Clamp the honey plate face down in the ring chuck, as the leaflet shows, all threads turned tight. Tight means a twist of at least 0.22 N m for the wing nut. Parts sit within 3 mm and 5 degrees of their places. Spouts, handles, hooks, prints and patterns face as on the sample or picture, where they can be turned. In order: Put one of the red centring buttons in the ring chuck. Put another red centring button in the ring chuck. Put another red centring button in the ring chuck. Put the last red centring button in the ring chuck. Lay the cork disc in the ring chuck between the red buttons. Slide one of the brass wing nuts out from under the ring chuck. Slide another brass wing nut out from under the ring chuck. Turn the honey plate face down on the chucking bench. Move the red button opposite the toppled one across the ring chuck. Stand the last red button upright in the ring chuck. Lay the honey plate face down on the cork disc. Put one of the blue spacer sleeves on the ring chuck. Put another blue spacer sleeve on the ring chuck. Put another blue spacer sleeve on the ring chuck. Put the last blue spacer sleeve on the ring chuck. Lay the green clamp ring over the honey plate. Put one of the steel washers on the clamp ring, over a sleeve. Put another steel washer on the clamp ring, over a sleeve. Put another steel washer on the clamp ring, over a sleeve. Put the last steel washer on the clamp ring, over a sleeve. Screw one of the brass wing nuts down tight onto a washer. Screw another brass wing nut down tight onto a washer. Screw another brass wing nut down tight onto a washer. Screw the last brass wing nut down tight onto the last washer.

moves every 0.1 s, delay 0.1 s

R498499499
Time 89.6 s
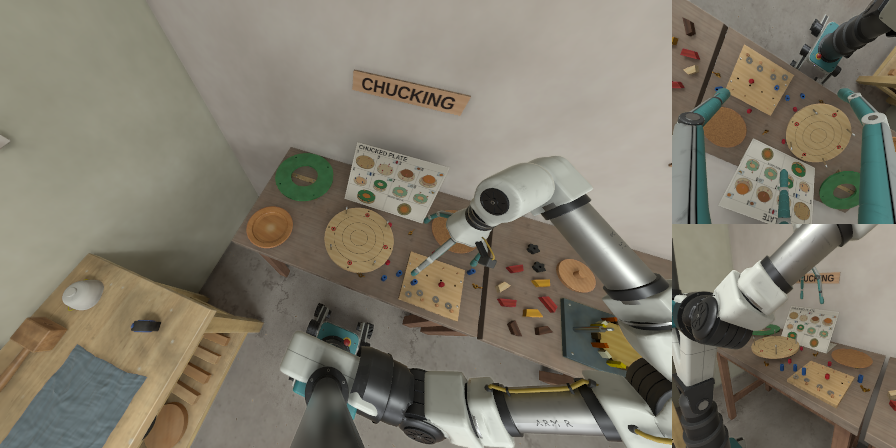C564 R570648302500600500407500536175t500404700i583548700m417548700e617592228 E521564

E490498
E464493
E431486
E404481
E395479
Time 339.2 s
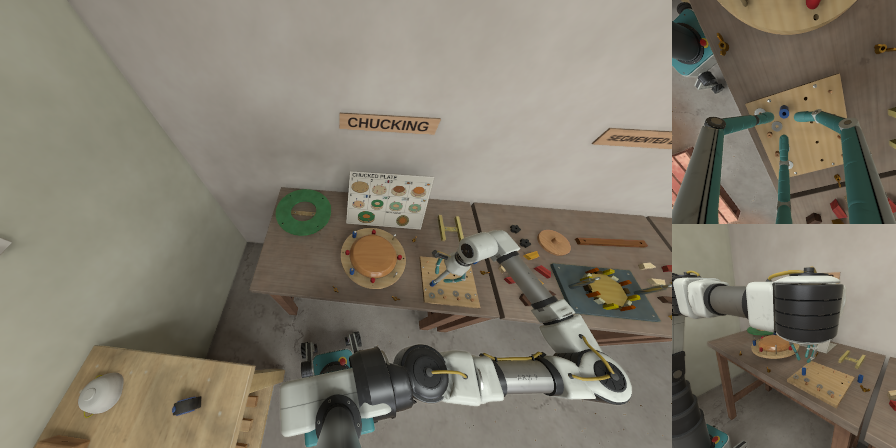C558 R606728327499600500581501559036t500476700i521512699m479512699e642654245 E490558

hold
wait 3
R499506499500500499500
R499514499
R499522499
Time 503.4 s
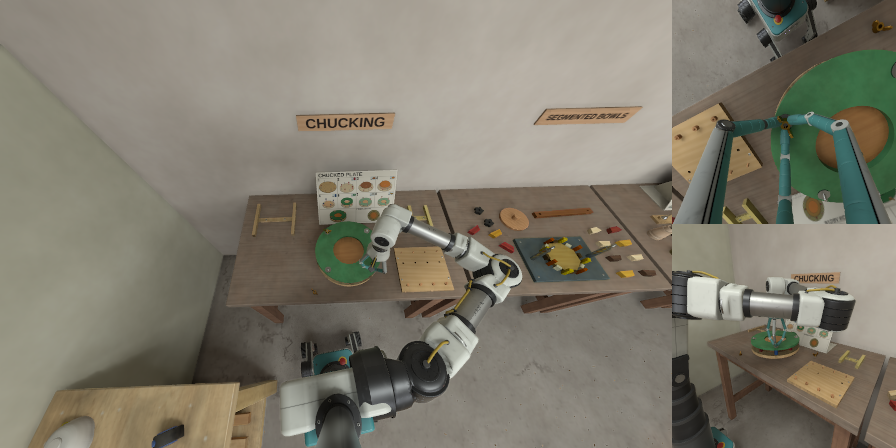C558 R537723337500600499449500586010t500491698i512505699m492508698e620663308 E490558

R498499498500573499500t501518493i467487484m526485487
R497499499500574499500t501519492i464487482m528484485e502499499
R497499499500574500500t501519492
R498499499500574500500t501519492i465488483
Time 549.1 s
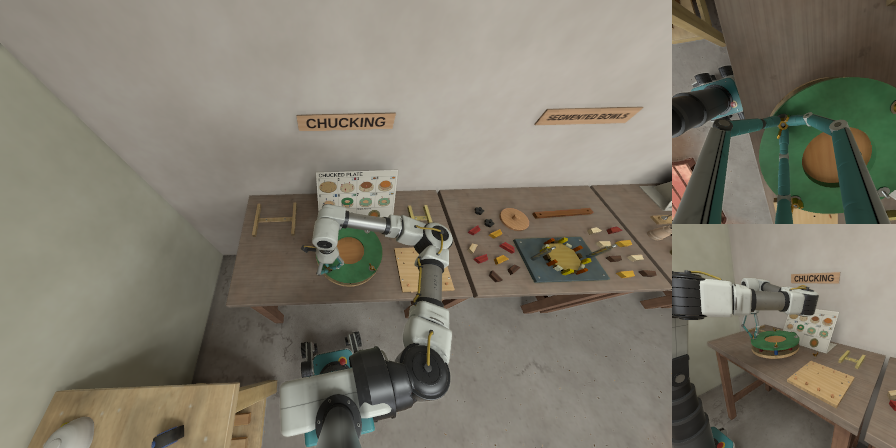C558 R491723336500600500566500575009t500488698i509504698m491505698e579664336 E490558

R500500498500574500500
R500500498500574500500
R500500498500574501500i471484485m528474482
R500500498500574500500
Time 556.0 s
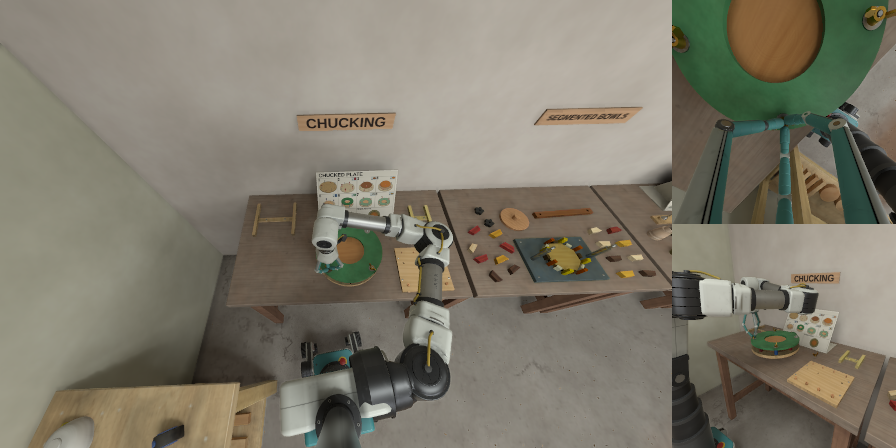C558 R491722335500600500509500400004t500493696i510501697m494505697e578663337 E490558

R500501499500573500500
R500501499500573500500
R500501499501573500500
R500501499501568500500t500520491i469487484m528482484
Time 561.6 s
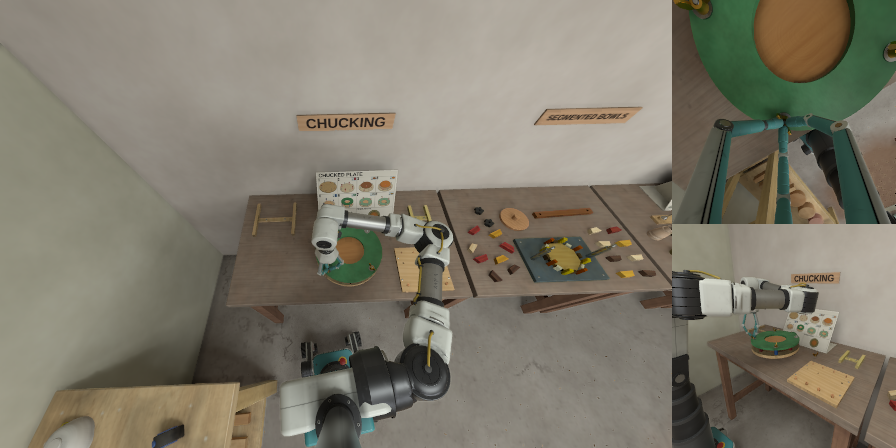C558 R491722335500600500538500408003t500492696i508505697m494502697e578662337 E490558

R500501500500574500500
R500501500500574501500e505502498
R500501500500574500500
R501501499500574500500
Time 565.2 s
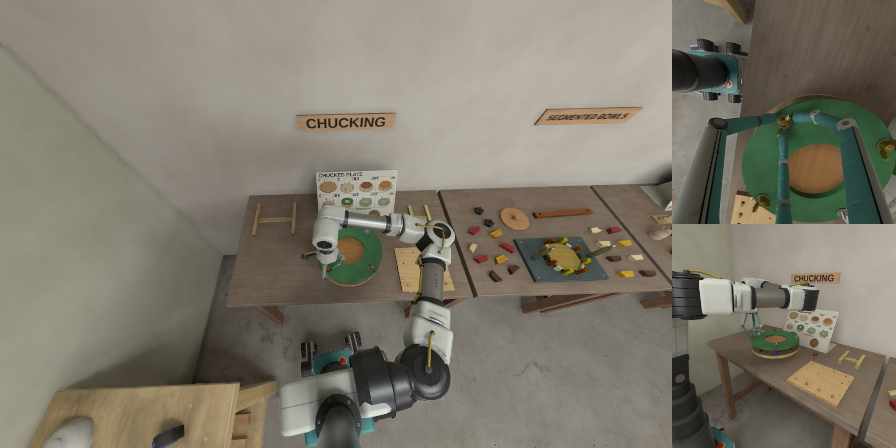C558 R491723335500600500520500598026t500482700i517510700m483510700e579660337 E490558

Rt500514495i482490493m518489493
Rt500523490i472483486m528484486
Rt500526489i472482486m531482484
R499498498t500528488i470480484m534480481
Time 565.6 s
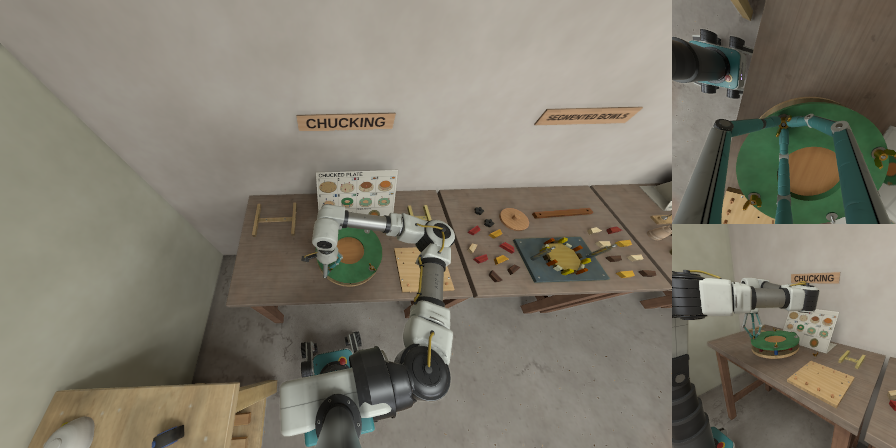C558 R491723335500600500514500599009t500488698i508507698m490506698e579660337 E490558

R499500498500513500500t500519493i476484488m528484486
R499501498500534500500t500520492i475483487m528484486
R499501498500555500500i473483486m529483485
R499501499500567500500
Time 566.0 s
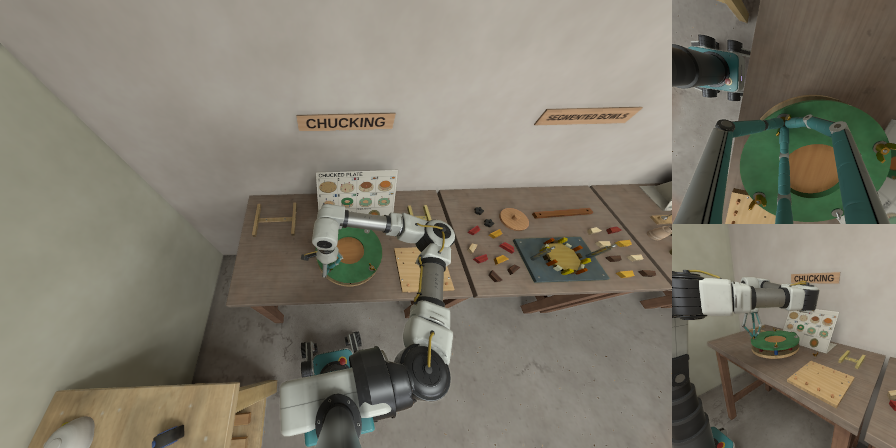C558 R491722336500600500525500597003t500493697i506505697m493505697e579660337 E490558

R499501499500571500500i474483486m527483485e504501499
R499501498500573500500t500519492i475484487m527484486
R499501498500573500500i476484487m526484486
R499501498500574500500m526484487
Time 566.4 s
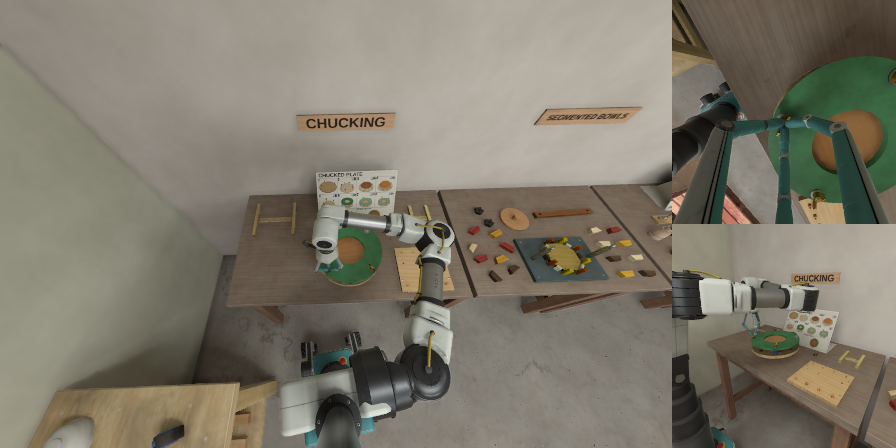C558 R491722336500600501583500556003t500493697i506505697m493505697e578660337 E490558

R499501498500573501500t500518493m525484487
R499501498500573501500i476485488
R499501498500573501500
R499501498500574500500
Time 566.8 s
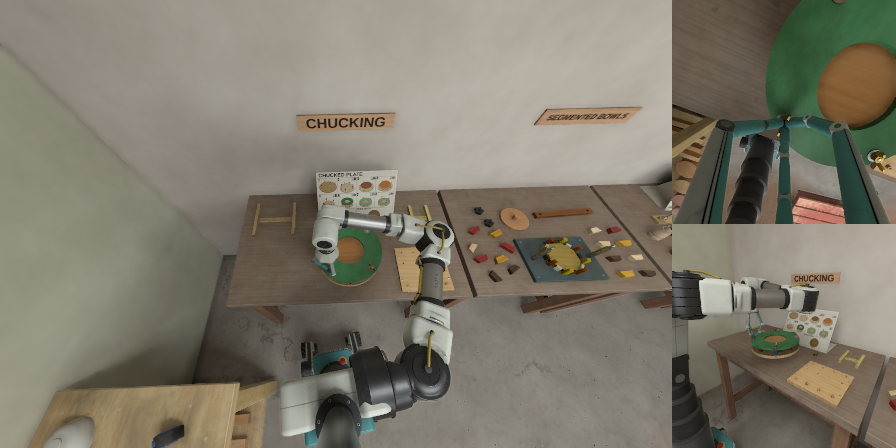C558 R491722335500600500598500481003t500492697i507505697m493505697e579661337 E490558

R499501499500574500500e503502499
R499501499500574500500t500518493i477486488m524485488
R499501499500574500500
R499501499500574500500
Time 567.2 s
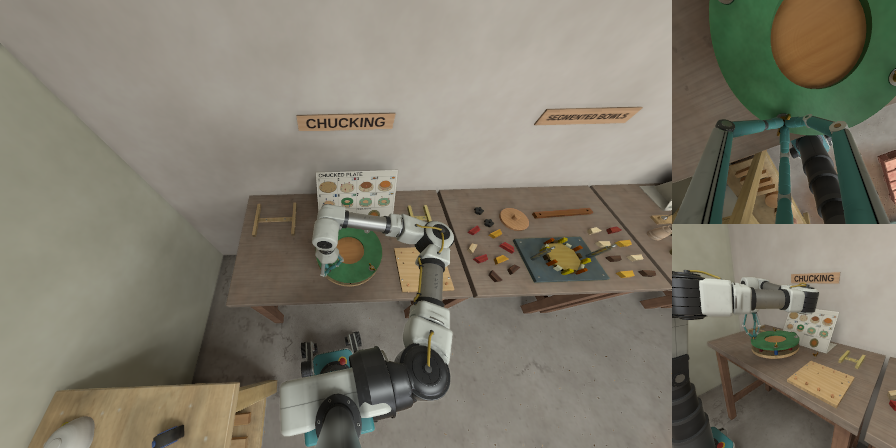C558 R491722335500600500556500417003t500492697i507505697m494505697e579662337 E490558

R499502499500573500500
R499501499500573500500t500517493i478486489m523486488
R499501499500573500500
R499501499500574500500e503502499
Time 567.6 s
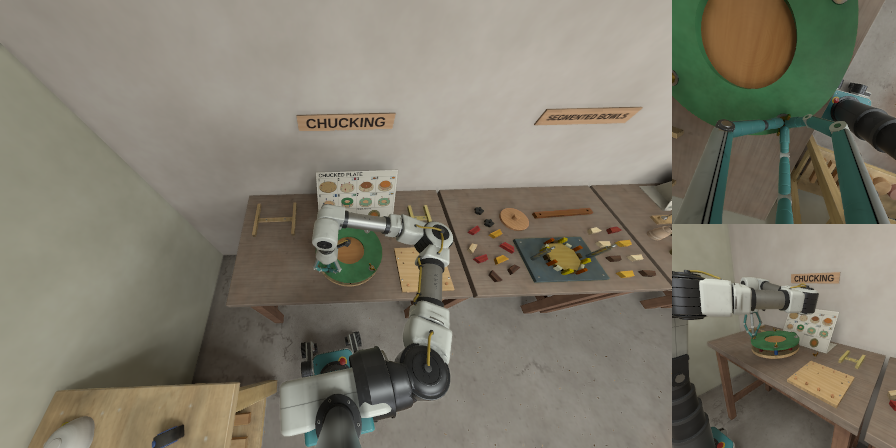C558 R491722335500600501481500402003t500492697i507505697m494505697e578663337 E490558

R500501499500574500500
R500501499500574500500
R500501499500559500500t500513495i482489491m519488491
R500501499500537500500t500498499i498498497m503497497
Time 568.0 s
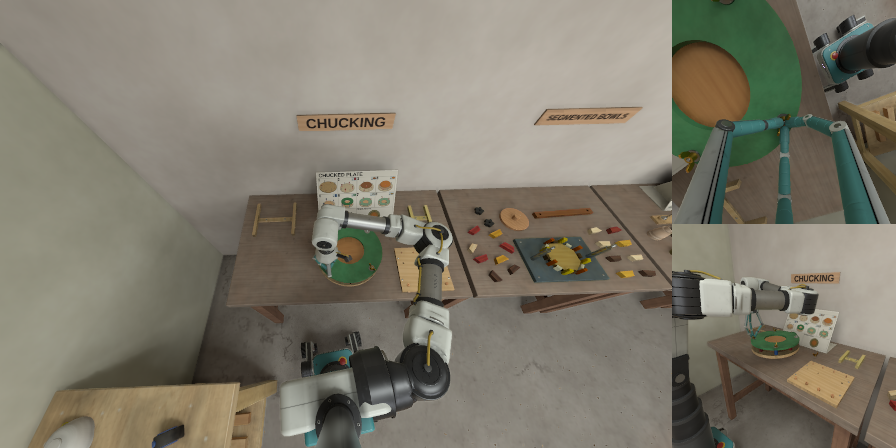C558 R491722335500600500417500445003t500492697i507505697m494505697e578663337 E490558

R500501499500516500500t500483502i514507501m486507501
R500501499500503500500t500478503i519510503m481510502
R500501499500492500500t500477504i521512504m478512503
R500500499500482500500t500491501i510506502m489506502
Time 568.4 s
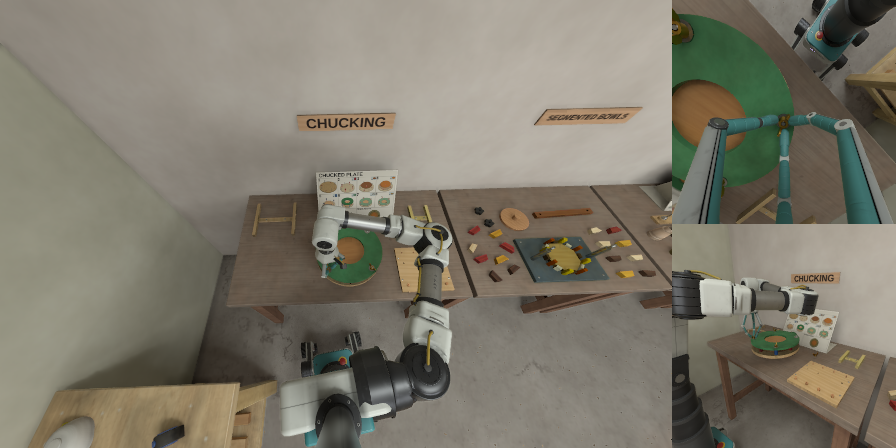C558 R491723335500600500404500472028t500478698i517510698m484510698e578664337 E490558

R499499498500467500500t500499500i502501500m497501500
R499499498500451500500m501499500
R499499498500438500500m502499500
R499499499501431499500t500501500
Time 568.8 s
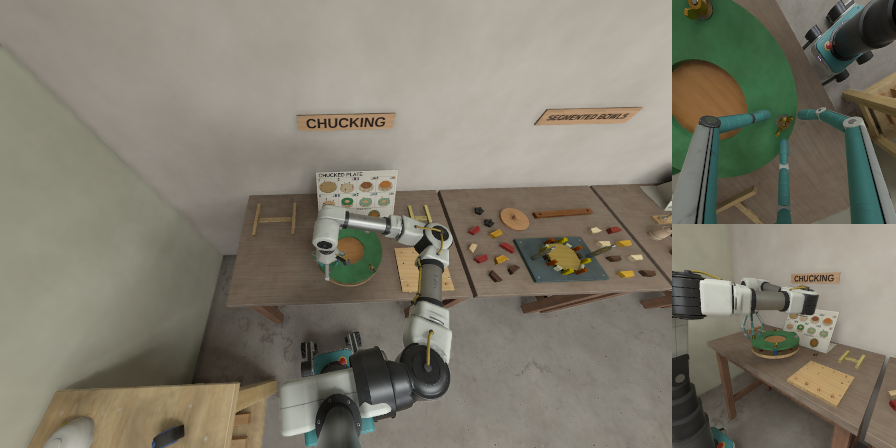C558 R491723335500600500416500446048t500470700i526515700m473515699e579664336 E490558

R499499499501428499500
R499499499501427500500
R499499499500427500500
R499499499500427500500e505495499
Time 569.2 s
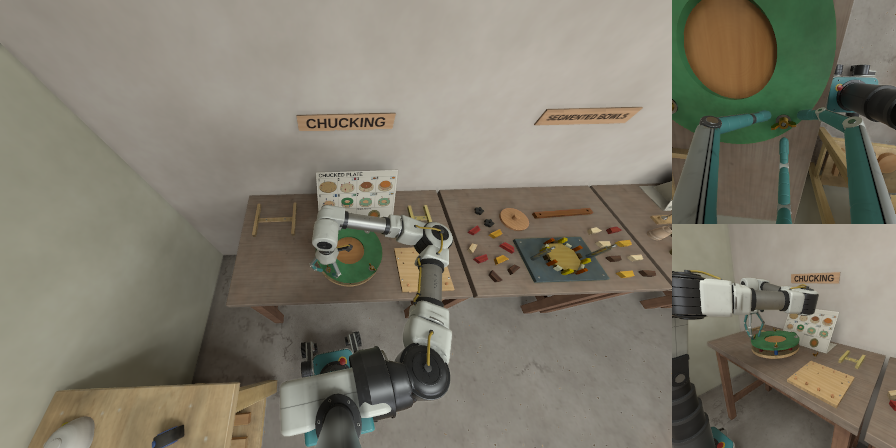C558 R491723335500600501476501403047t500471700i526515699m474515700e578663337 E490558

R499499499500427499500
R499499499500427499500
R499499499500427499500
R499499499500427500500
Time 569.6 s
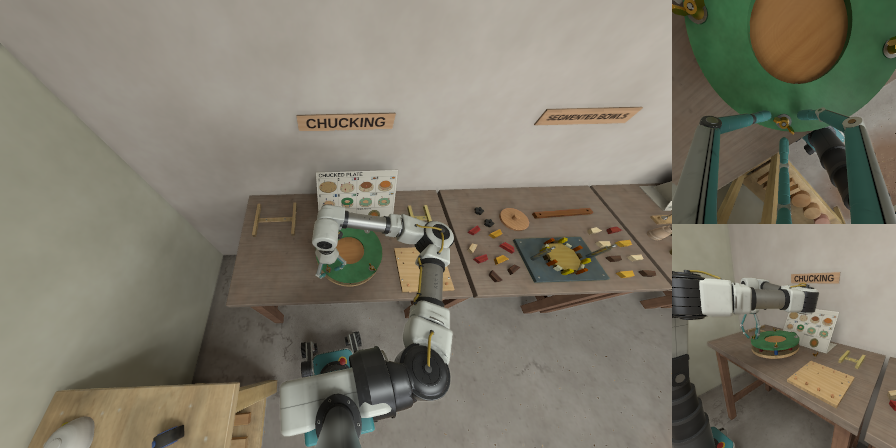C558 R491723335500600500552500415047t500471700i526515699m475515700e579662337 E490558

R499499499500427500500
R500499499500427500500
R500499499500427500500
R499499499500427500500
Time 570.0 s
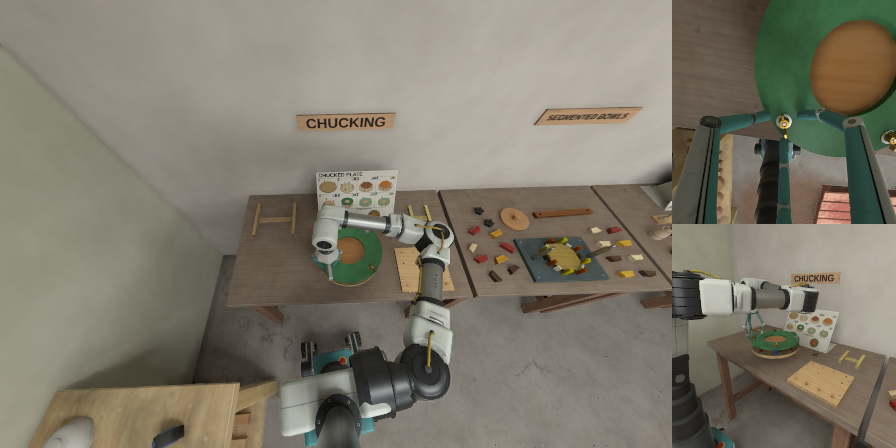C558 R491723335500600500597500477047t500471700i526515699m475515700e578662337 E490558

R499499498500427500500
R499499498500427500500
R499499499500427500500e504496499
R499499499500427500500
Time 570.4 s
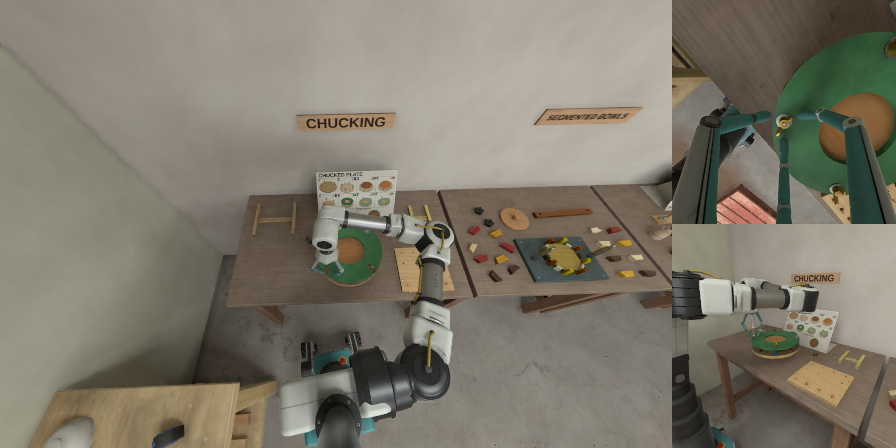C558 R491723335500600500585500553047t500471700i526515699m475515700e579661337 E490558

R499498499500436500500t500506500i495497500m505497500
R499498499500449500500t500512500i490494500m510494500
R499498499500467500500t500512500i490494500m510494500
Rt500512500i490494500m511494500
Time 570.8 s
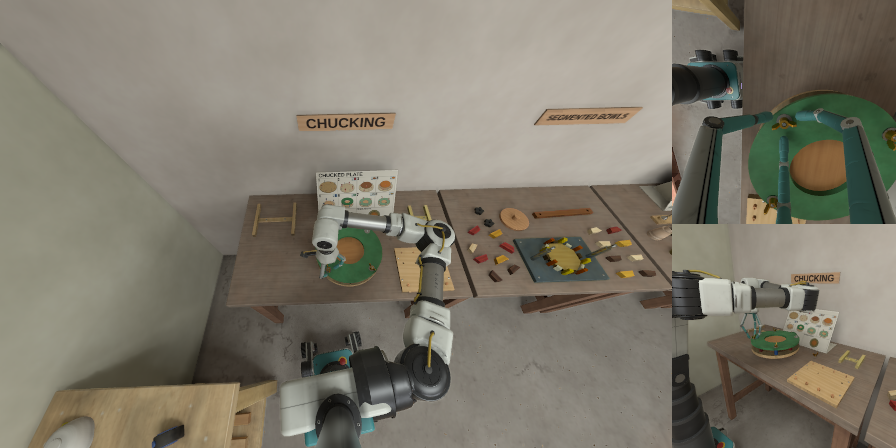C558 R491723335500600500529500596036t500476700i522512699m479512700e579660337 E490558

Rt500504499i495497499m505497499
Rt500513495i483491493m517490493
Rt500524490i471484486m529483486
Rt500522492i475486489m525485488
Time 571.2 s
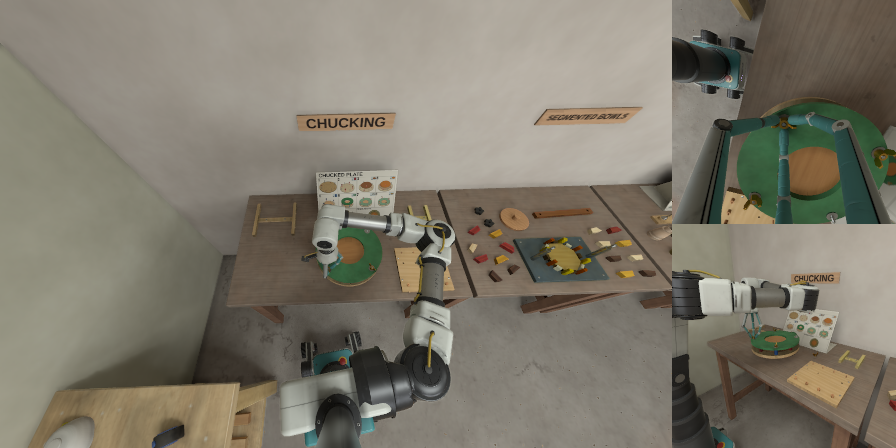C558 R491723335500600500514500599013t500487698i511506698m489506698e579660337 E490558

Rt500515495i483491493m519489492
R500500498500513500500t500513495i482491492m520488491
R500500498500534500500t500514494i480490491m522487490
R500501498500554500500t500515494i479489490m523486489
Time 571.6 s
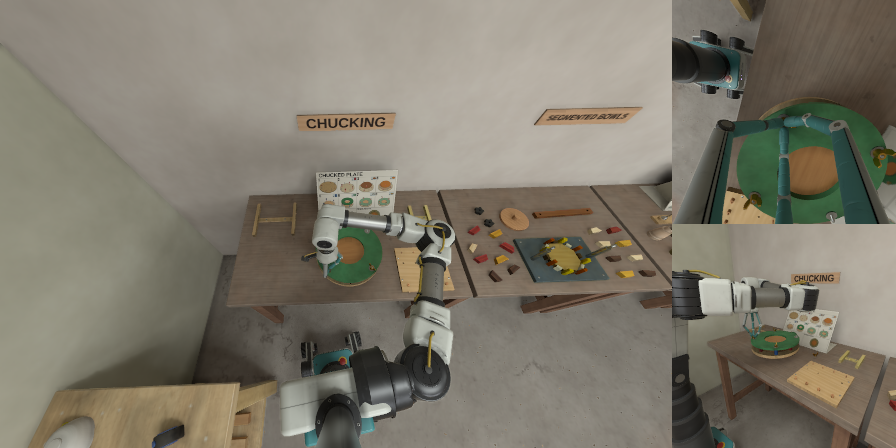C558 R491722336500600500516500599003t500493697i507503696m492505697e579660337 E490558

R500501498500566500500t500516494i477489490m524486489
R500501498500571500500t500517493i476488489m525485488
R500501498500573500500t500518493i475487488m526484487
R500501498500574500500t500519492i473487487m527483486e503501499
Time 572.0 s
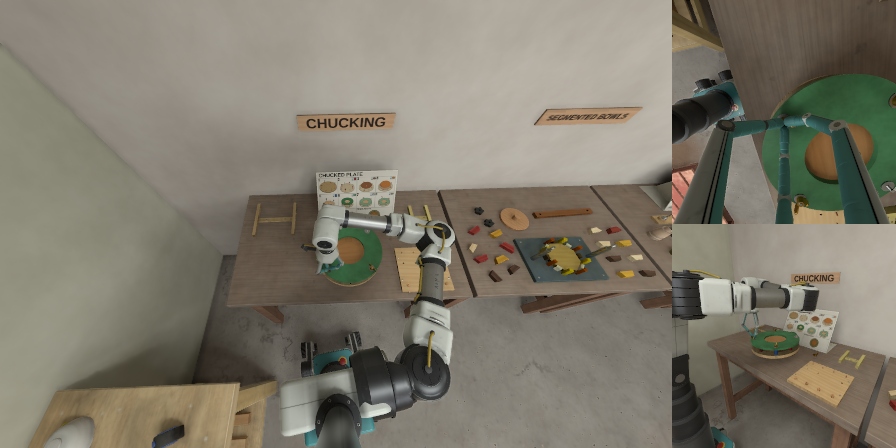C558 R491722336500600501570500571003t500493697i508502697m492505697e579661337 E490558

R499501498500574500500t500520491m528483485
R499501498500574500500t500519492m527483486
R499501498500573500500i474487487m527484486
R499501498500573501500m526484486
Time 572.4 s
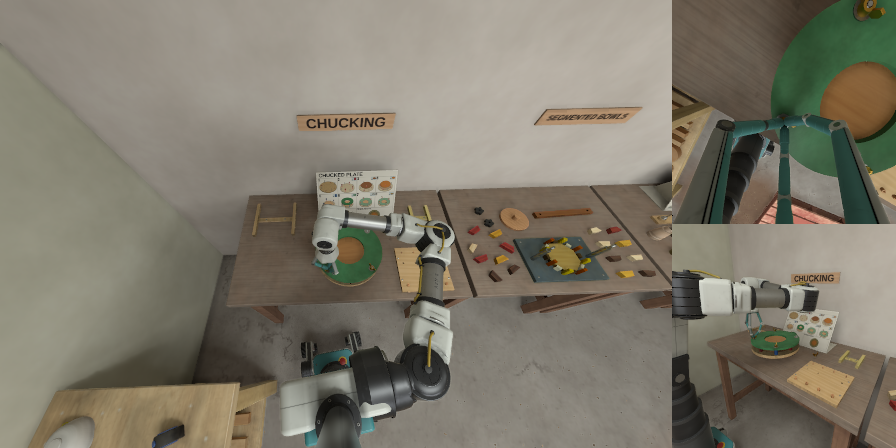C558 R491722336500600501600500500003t500493697i508502697m493505697e579661337 E490558

R499501498500573501500
R499501498500574501500
R499501498500574500500i475488488m526484487e501502500
R498501498500574500500
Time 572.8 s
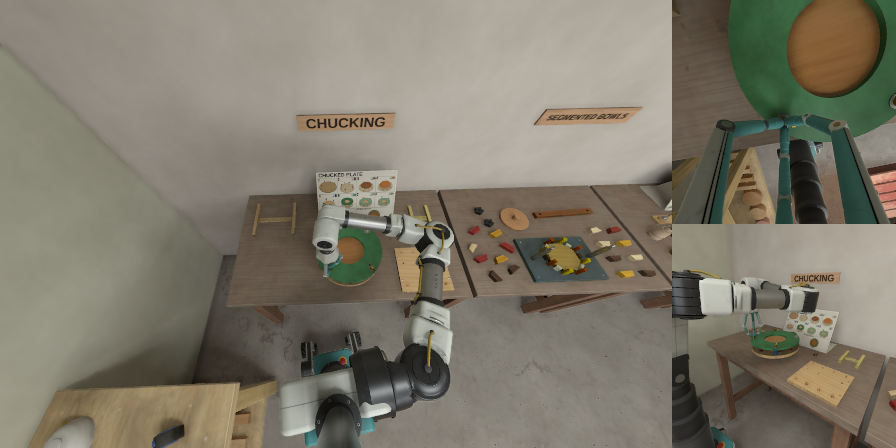C558 R491723336500600501571501430003t500493697i508502697m492505697e579662337 E490558

R498501498500573500500
R498501498500573500500
R499501499500573500500
R499501499500574500500
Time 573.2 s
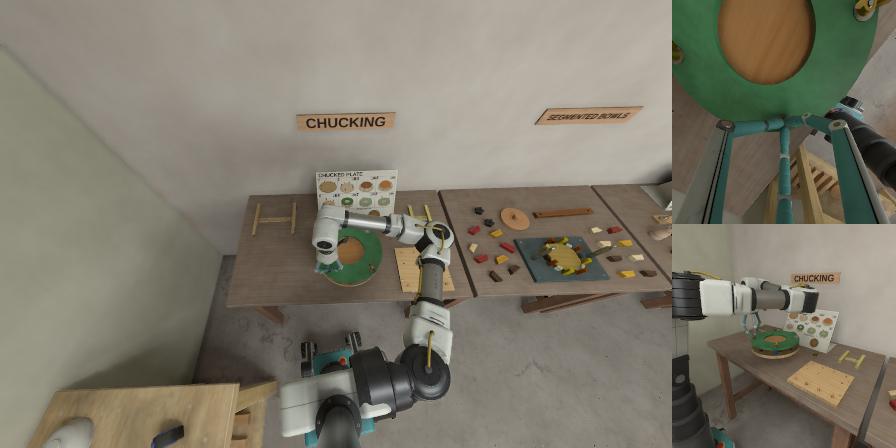C558 R491722335500600501500501400003t500493697i508502697m493505697e578662337 E490558

R499501499500574501500
R499501499500574501500
R499501499500573500500t500518493m525484487e504503498
R499501499500559500500t500513495i480491491m520487490
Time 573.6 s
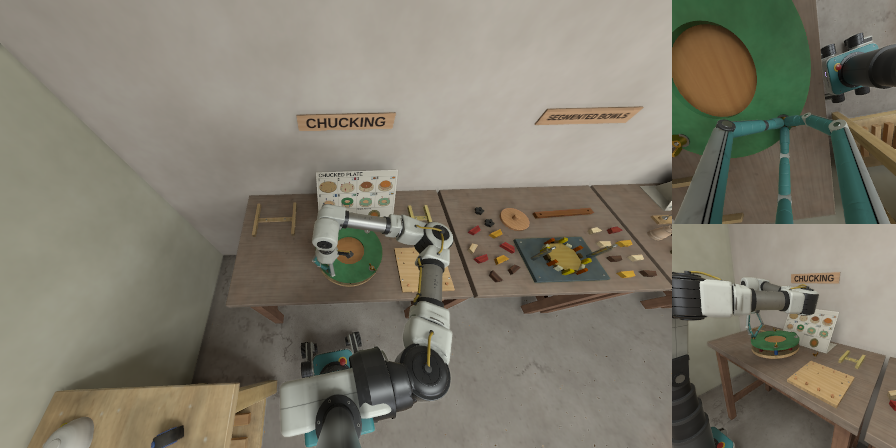C558 R491722335500600500429500429003t500493697i508502697m493505697e579663336 E490558

Rt500498500i496500498m504496497
R499501499500516500500t500482502i512510502m487506501
R499501499500503500500t500478503i518513503m482509502
R499500499500493500500t500475503i521516503m479511503
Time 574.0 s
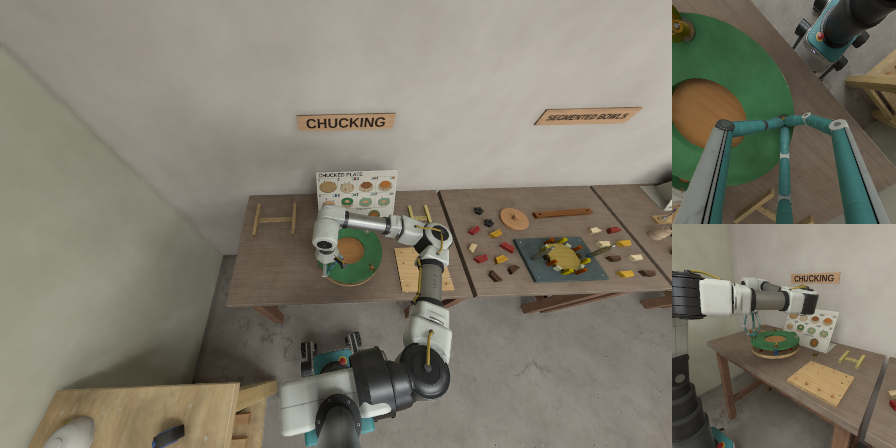C558 R491723335500600500404500471005t500491696i508502696m492505696e578664337 E490558

R499499499500482500500t500491501m489506501
R499499499500466500500t500499500i503502500m497502500
R499499499501449500500i498498500m501499500
R499499499501436499500
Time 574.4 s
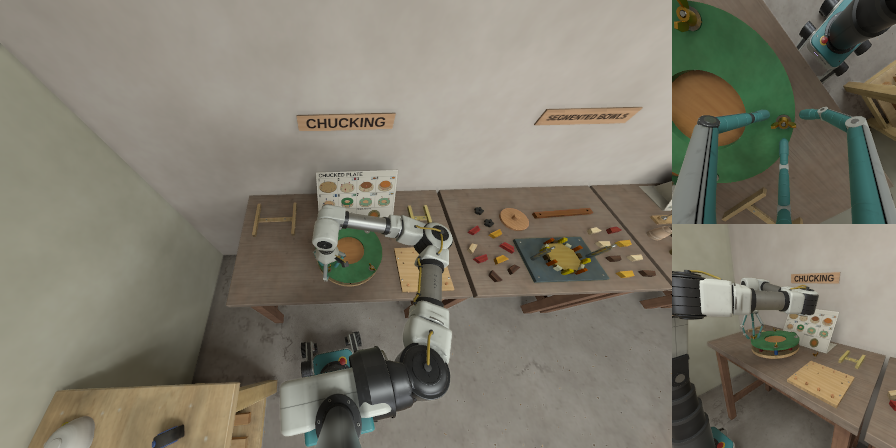C558 R491723335500600500410500457051t500469699i529517699m473516699e579664337 E490558

R499499499501428499500
R499499498500425499500
R499499499500424499500
R499499499500423500500
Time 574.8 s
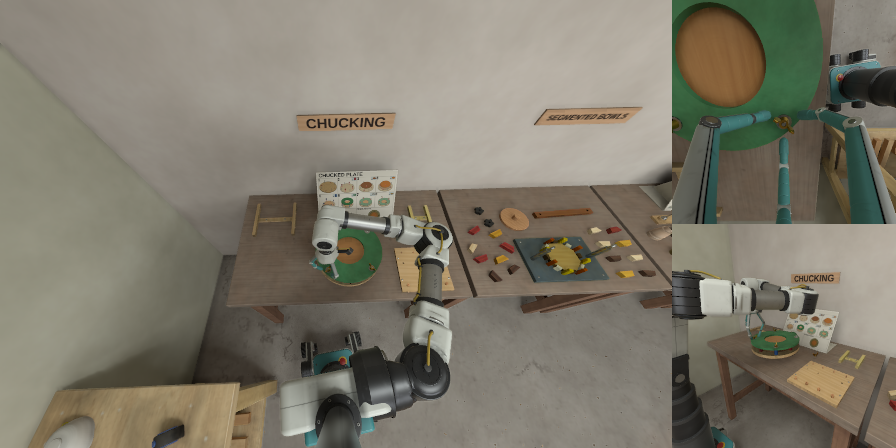C558 R491723335500600501460501408047t500470699i526515699m474514699e578663337 E490558

R499499499500423500500e505495499
R500499499500423500500
R500499499500423500500
R499499499500423500500
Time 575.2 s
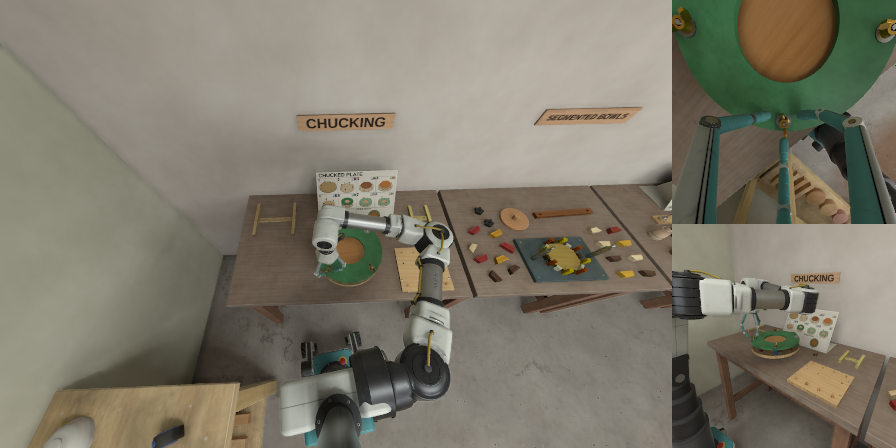C558 R491723335500600500541500409047t500470699i526515699m474514699e579662337 E490558

R499499499500423500500
R499499499501424500500
R499499498501424500500
R499499498501423500500
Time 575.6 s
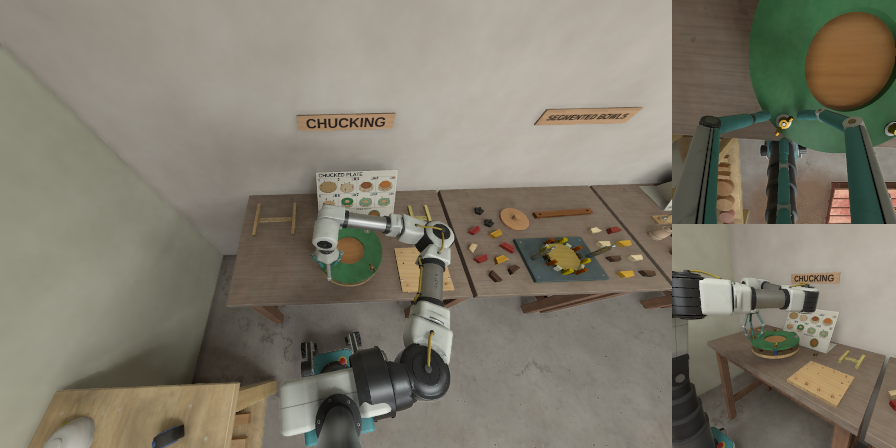C558 R491723335500600500595500469047t500470699i526515699m474514699e579662337 E490558

R499499499500423499500
R499499499500423499500
R499499499500424499500
R502497499500433500500t500506500i495497500m505498500
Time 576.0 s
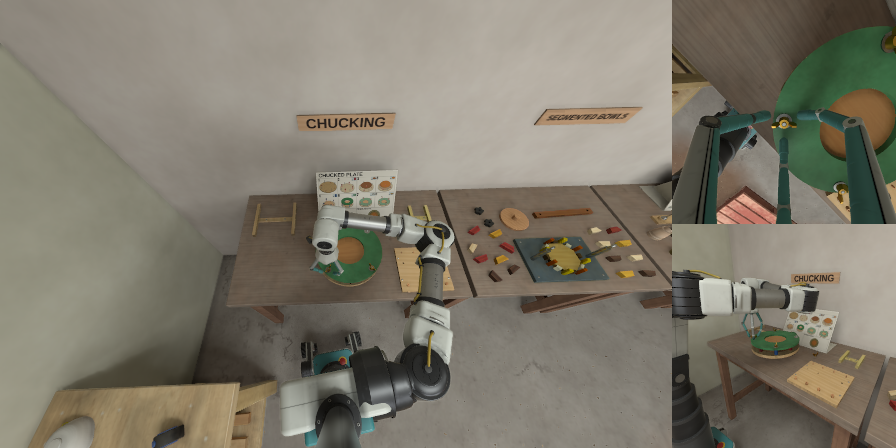C558 R491723335500600500587500549047t500470699i526515699m474514699e579661337 E490558

R506496500500448500500t500511500i490495500m510495500
R507495500500466500500t500505499i494497499m506497499e511495497
R506496500t500513496i484491495m516490495
Rt500525491i470483487m530482487
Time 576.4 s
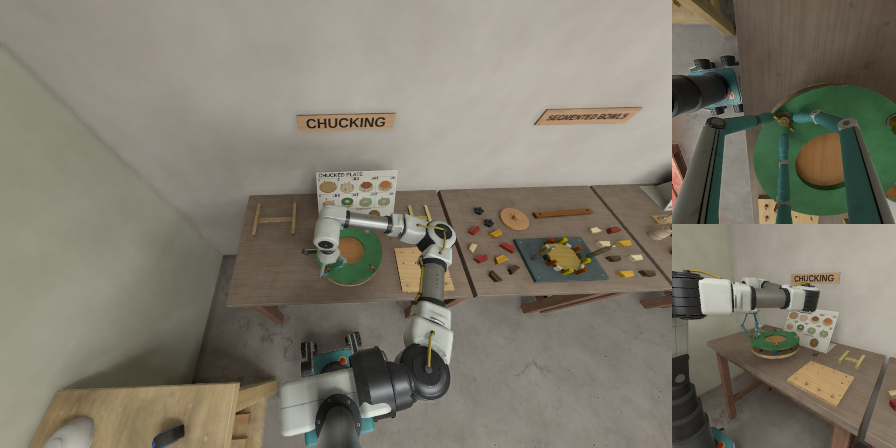C558 R493722335500600500541500591030t500478699i518511699m482511699e580660336 E490558

Rt500529490i466480484m534480484
Rm523487488
Rt500488506i511508506m486508507
Rt500487505i513509506m486509507
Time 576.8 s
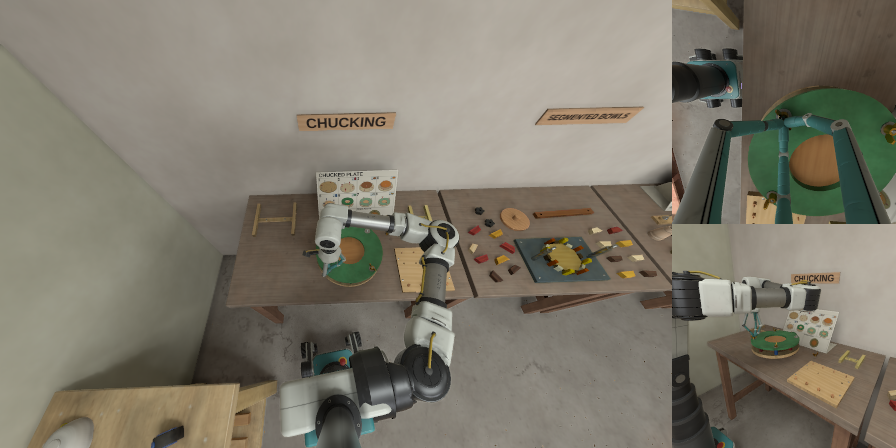C558 R493721335500600500535500594000t500494694i507503695m498501693e581659335 E490558

R500500497500515500500i514511506
R499500496500537500500t500495501i507505502
R498500495500558500500i499499499
R497499493500570500500i496497499
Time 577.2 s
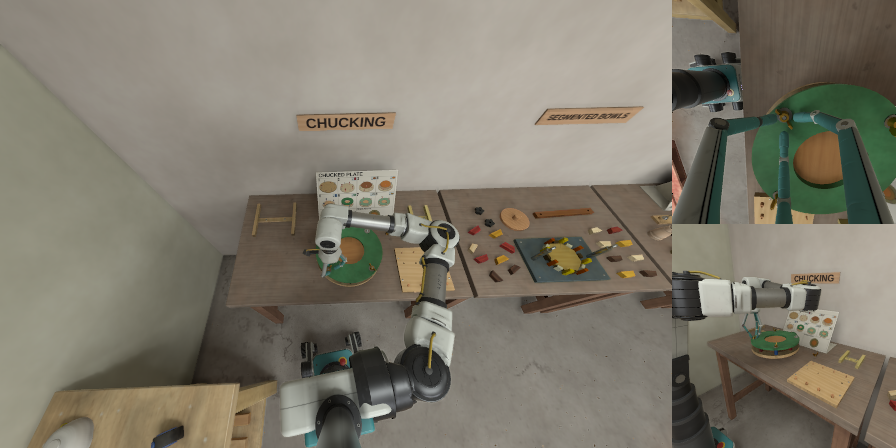C558 R493721335500600500547500588028t500481699i520512701m484509700e581659336 E490558

R497499494500574500500t500501500
R495499494500576500500
R494499496500577500500i498499499
R494499496500577500500e497500501
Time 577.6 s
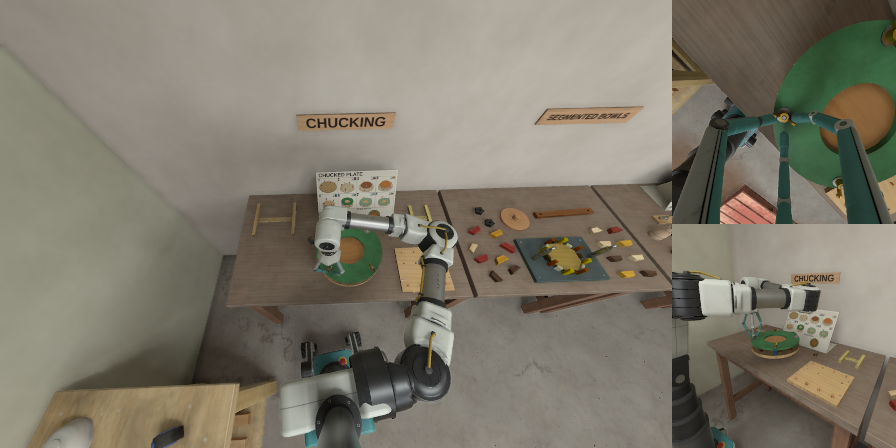C558 R493721333500600500595500531026t500481699i517510700m484510700e580660336 E490558

R494499498500577500500i498499499e499499500
R494499498500577500500
R494499500501577500500i498499499
R494499501501577500500t500501500
